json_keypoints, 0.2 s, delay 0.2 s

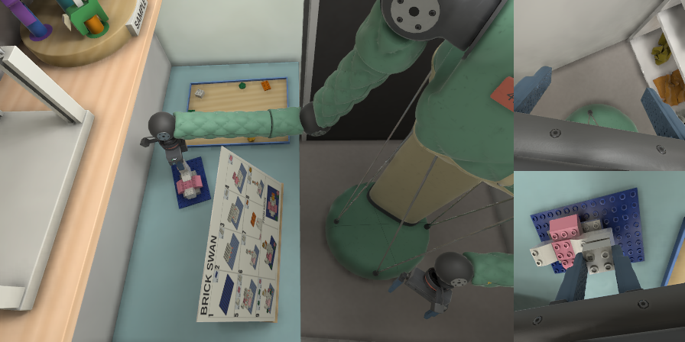R 472 -738 108, 15 3 -99, -57 -82 -11, 30. L 362 144 -11, 50 0 -86, 0 -100 0, 110. Base. Camera 595 -147 1049, -26 -33 -91, -62 77 -11
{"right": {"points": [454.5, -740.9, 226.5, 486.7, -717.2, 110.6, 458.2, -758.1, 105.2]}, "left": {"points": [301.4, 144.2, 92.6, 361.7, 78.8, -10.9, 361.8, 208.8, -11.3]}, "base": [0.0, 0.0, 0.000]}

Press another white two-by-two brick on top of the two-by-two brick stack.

{"right": {"points": [475.1, -736.9, 221.6, 480.7, -728.7, 101.6, 469.1, -745.2, 101.7]}, "left": {"points": [301.3, 144.1, 92.5, 361.6, 78.7, -11.0, 361.7, 208.7, -11.4]}, "base": [-0.1, 0.0, 0.000]}
